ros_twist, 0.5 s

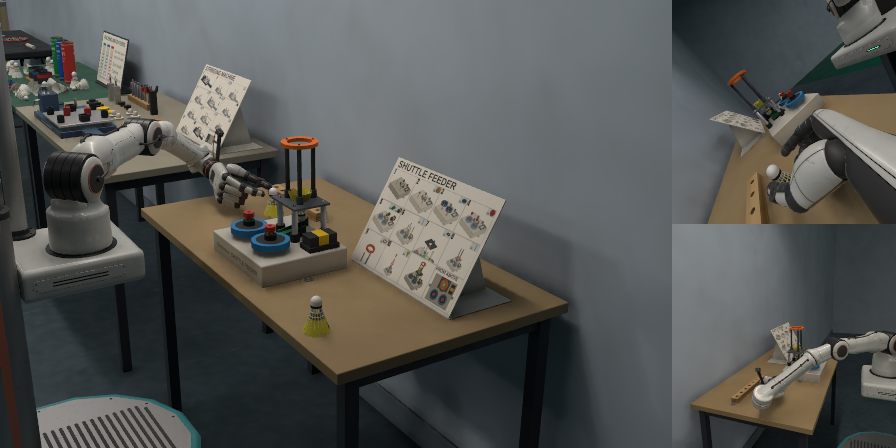R 679 244 80, 70 -66 -26, -68 -73 1, 31, tips 21 30 177, 21 103 178, 9 62 105, -14 57 94, -31 55 84. Base. Camera -409 -1990 875, 49 80 -35, 86 -52 0

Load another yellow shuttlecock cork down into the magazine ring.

twist: {linear: {x: 0.038, y: -0.036, z: -0.011}, angular: {x: 0.00, y: 0.00, z: 0.00}}
gripper: {position: 0.016}
thumb: {thumb_x: 0.000, thumb_y: 0.025, thumb_z: 0.000}
index: {index_x: 0.001, index_y: -0.024, index_z: 0.000}
middle: {middle_x: 0.000, middle_y: 0.000, middle_z: 0.000}
ring: {ring_x: 0.000, ring_y: 0.000, ring_z: 0.000}
little: {little_x: 0.000, little_y: 0.000, little_z: 0.000}
cmd_vel: {linear: {x: 0.000, y: 0.000}, angular: {z: 0.000}}
